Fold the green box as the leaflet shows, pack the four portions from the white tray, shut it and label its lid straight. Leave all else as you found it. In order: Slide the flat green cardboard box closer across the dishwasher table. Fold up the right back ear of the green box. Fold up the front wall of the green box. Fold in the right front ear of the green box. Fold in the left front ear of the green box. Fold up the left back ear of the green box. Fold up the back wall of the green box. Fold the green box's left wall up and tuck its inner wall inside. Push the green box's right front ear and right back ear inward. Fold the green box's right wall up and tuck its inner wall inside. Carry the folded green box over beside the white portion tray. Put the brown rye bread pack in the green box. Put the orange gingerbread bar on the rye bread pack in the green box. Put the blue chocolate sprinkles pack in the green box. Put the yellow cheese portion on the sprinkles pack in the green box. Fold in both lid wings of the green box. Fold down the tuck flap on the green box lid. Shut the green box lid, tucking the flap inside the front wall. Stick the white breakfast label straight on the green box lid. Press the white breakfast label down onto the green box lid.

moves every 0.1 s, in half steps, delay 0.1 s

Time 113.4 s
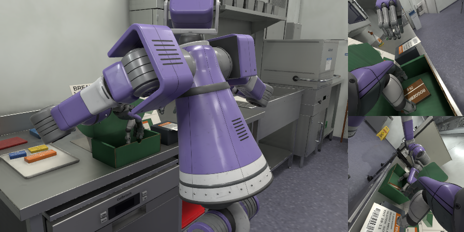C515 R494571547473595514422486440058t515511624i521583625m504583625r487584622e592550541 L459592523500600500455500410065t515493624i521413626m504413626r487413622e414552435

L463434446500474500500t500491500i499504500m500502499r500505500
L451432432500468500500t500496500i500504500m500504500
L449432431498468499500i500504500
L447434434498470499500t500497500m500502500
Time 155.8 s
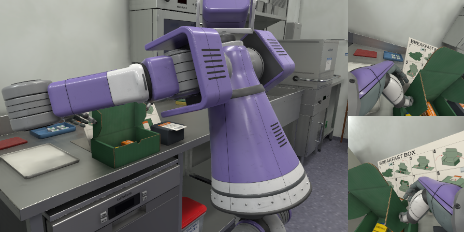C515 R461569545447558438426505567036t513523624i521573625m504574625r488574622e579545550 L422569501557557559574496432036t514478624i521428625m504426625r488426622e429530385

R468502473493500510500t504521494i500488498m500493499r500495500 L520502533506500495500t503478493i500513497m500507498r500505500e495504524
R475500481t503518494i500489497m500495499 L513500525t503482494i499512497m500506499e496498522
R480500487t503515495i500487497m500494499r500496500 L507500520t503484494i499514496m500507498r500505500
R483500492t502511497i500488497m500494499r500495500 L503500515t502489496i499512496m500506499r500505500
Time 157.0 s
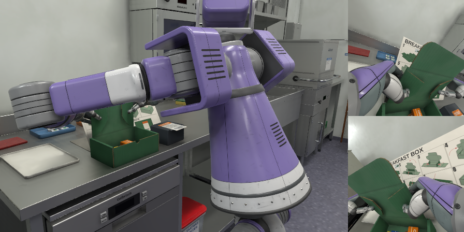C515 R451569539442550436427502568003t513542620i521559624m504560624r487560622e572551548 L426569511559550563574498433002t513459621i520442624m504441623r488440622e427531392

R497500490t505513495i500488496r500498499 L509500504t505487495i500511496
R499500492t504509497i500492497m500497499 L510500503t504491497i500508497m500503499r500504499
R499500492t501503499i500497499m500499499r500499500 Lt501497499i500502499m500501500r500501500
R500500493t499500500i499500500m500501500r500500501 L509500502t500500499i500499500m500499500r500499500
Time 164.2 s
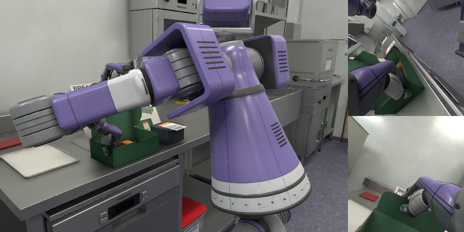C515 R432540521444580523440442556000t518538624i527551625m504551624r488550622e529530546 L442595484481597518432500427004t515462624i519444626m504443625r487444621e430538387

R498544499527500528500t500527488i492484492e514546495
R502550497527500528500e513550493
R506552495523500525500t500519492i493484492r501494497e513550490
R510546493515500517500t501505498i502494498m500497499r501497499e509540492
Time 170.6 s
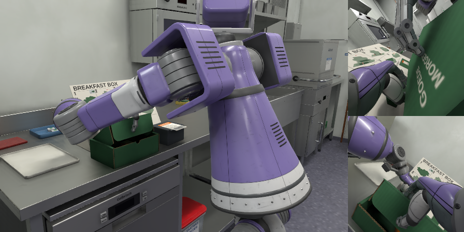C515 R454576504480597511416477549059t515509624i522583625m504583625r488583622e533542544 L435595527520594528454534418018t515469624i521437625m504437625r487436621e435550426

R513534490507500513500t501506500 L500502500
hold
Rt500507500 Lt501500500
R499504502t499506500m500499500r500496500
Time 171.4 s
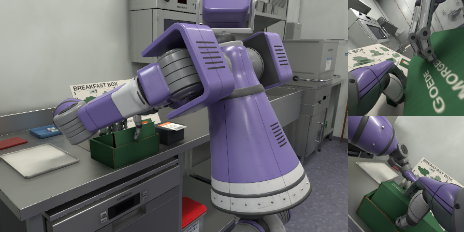C515 R456581502477596513417473548063t516508624i521585625m504586625r488581622e535546544 L435595527520594528454534418018t515469625i521437625m504436626r487436621e435550426

R505504496485498471500 L497498500
R504506498485500473500t500498500i500501500m500501500r500502500 L486486499
R504510498485500473500t500497500i500502500m500501500r500503500e486486499 L472470497499498502500t500498499i500502500m500502499r500502500
R501518498486500472500i500502500 L474454488496496502500t500496499i500501500
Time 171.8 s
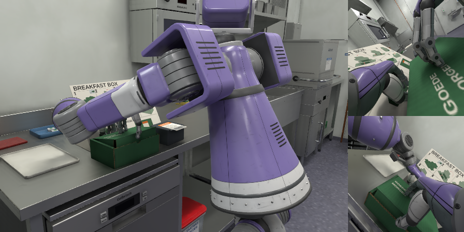C515 R458582501496600502413495549067t516507624i521587625m504589625r487585622e533543544 L433593527520594528454534418018t516470625i521437625m504436626r487436621e435550427

R501518498485500473500 L488448476492494504500r500504500e476462466
R500494500491500483500 L503448460491492506500t499498500i500503500m500503500e471458445
R502472504495500496500t499503500i500497500m500497500r500499500 L516452447490490507500i500501500m500500501r500505500
R511472526499498514500m500499500 L524462435490490507500i500501500m500501500r500502500
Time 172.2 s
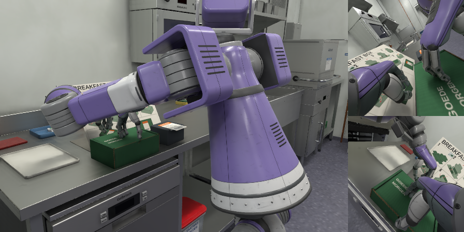C515 R459582501510599494413512549069t516505624i521588625m504589625r487587622e530541543 L431582519514596523458527413012t515466624i521439625m504440625r487440621e429541417

R522488547497494530500t499504500r500497500 L528466431490490507500t500497500i500504500m500505500r500505500
R531500559495490536500t500503500i500497500m500496500 L532470429490490507500t500496500r500505500
R532502557494488538500t500503500m500499500r500496500 L533472434490490507500i500505500m500505500
R530502556491486538500i500497500m500498500r500498500 L520482457t500496500i500505500m500505500r500505500
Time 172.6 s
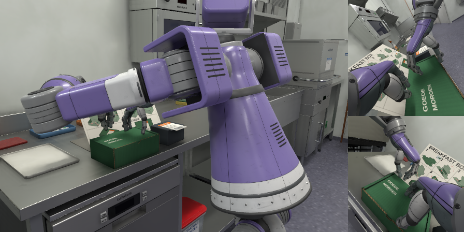C515 R462580510491599492410495544062t515509624i521585625m504586625r487585622e545542549 L436577506508598518463520409005t515463624i521443625m504444625r487445621e427536405

R531504551489486537500t500505500i500496500m500495500r500496500e633496514 L508494483t500496500i500505500m500505500
R531504551490484536500t500504500m500495500e625488505 Lt500496500i500505500
R532504547490484536500t500504500i500496500m500495500r500496500e614484496 Lt500496500
R535504547492482537500t500499500i500499500m500499500 Lt500497499i500502499
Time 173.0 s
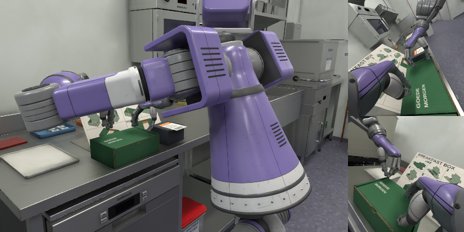C515 R469581521464592482410472534053t515513624i521580625m504581625r488580622e577541552 L438575502506598516464518408000t515459625i521448626m504449625r487449622e427533399

R539500545492482537500t500502500i500498500r500496500 Lt500497499i500503499m500502500
R542500544495482536500i500498500m500498500r500498500
R546500542496484538500t500505500i500495500m500495500r500495500
R548502536500490533500t500505500i500495500
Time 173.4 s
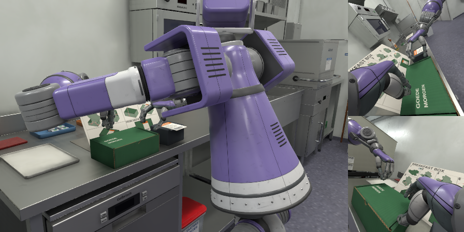C515 R475580529447581475416453526050t515515624i521578625m504580625r488577622e591538549 L438575502507598516464518408000t515459624i521448626m504450625r487449621e427533399

R548502526502494527500i500496500m500495500
R543500523503498525500t500501500i500500501m500499500r500497500
R543498520506502525500t500502500i500499500m500499500r500497500
R548500516509508522500t500503500i500496500m500497500
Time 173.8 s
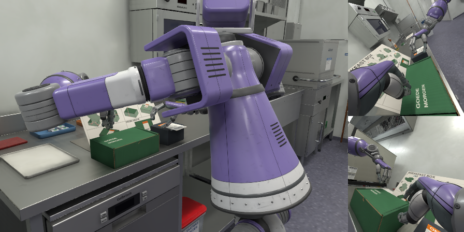C515 R486580535432569475427435521042t515519624i521575626m504575625r488572622e607545539 L438575502507598516464518408000t515459624i521448626m504450625r487449621e427533399

R550498513510512520500t500505500m500495500r500498500
R557498511510518520500t500505500i500495500r500497500
R564496509510524523500t500504500m500495500
R571494506511528526500m500499500e561550381
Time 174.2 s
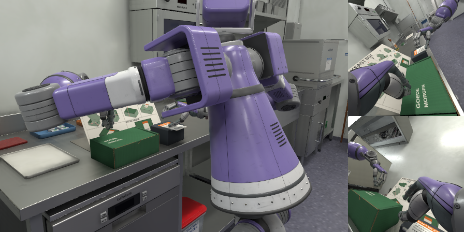C515 R495579538422561486438425522032t516523624i521569625m504571625r488570622e616551528 L438575502507598516464518408000t515459624i521448626m504450625r487449621e427533399

R576494503509530527500t500502500i500498500m500499500
R578494500508528529500
R581494496507524530500i501500500m500499500
R561496496505516524500i500501500
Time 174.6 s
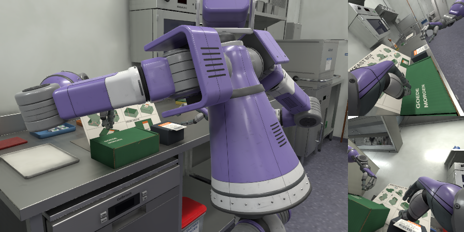C515 R511577539411545507458413526028t516526625i521567625m504569625r488568622e627560502 L438575502507598516464518408000t515459624i521448626m504450625r487449621e427533399

R528500499t499500500m500499500
R504500501
R497500500499500502500 L499500502
hold
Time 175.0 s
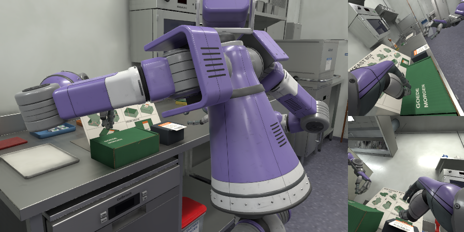C515 R516576539408537512467410527028t515526625i521568625m504568625r488568622e629561491 L438575502507598516464518408000t515459624i521448626m504450625r487449621e427533399

hold
R501520498
R501552498
R499566502
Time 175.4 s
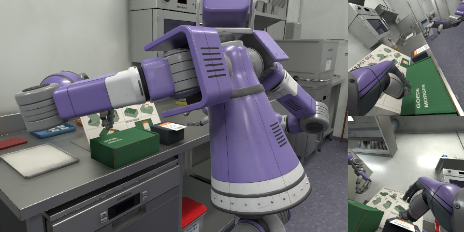C515 R517579538408537512467409527028t515526625i521568625m504568625r488568622e628562491 L438575502506598516464518408000t515459624i521448626m504450625r487449621e427533399

R490558507t500501500i500499500r500499500
R482540514t500502500r500498500
R474522521t501508498i500496499m500498499r500495500
R469508527t500503500i500497500m500498500r500497500
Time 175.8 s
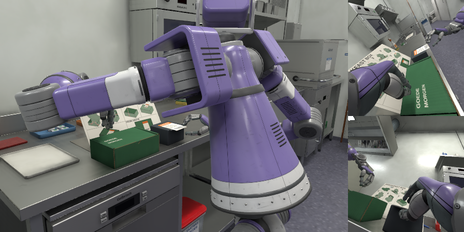C515 R514589540408536512468409527026t515527624i521567625m504568625r488567622e623568492 L438575502506598516464518408000t515459624i521448626m504450625r487449621e427533399

R465502529t500502500i500496500m500496500r500497500
R474500521t500497501i500500501m500499501
Rt500506499i500497499m500499500
R499500502t500501500i500499500m500498500
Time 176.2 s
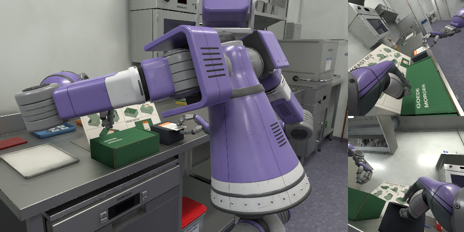C515 R508590545408537512467409527021t515529624i521564626m504565625r488564622e618571497 L438575502506598516464518408000t515459624i521448626m504450625r487449621e427533399

Rt500505499i500496499r500498500
Rt501508498i500494499m500497499r500495500
Rt500503500i500496500m500496500r500494500
Ri500497501m500496500r500494500
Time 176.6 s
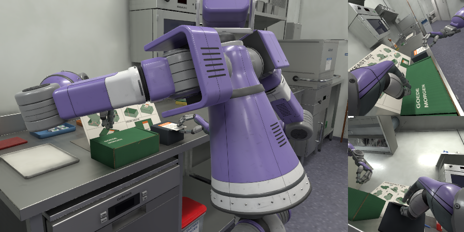C515 R508590545408537512467409527008t516537623i521558624m504562625r488560622e618571497 L438575502507598516464518408000t515459624i521448626m504450625r487449621e427533399

Rt499499502i500498501m500496501r500499500
Rt499501501i500496500m500496500r500500499
Rt500503500i500494500m500495500
Rt500505500i500495500m500495500
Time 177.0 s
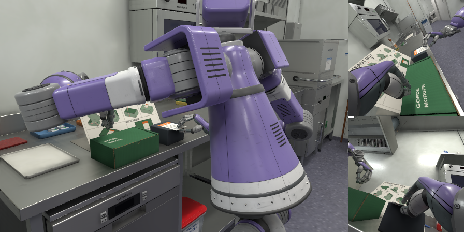C515 R508590545408537512467409527006t515536625i521556625m504558625r487560622e618571497 L438575502507598516464518408000t515459624i521448626m504450625r487449621e427533399

Rt500505500i500495500m500499500
R500486500t500501499i500498499m500498499
R498462499t501508497i500494498m500496498r500499500
R494436505t502515493i499490495m500494497r500498499
